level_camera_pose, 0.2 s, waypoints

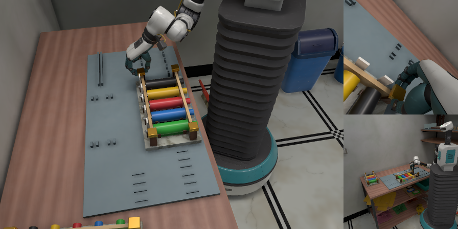R -127 704 889, 6 99 9, -98 8 -19, 24, tips 15 27 124, 23 66 125, 7 65 125, -10 43 56, -22 42 51. Base. Camera 1621, -1 73 68, 100 1 0
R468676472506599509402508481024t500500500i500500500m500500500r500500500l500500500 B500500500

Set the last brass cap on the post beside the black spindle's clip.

R469676473506599509402508481009t502524492i498488496m499487495r500499500
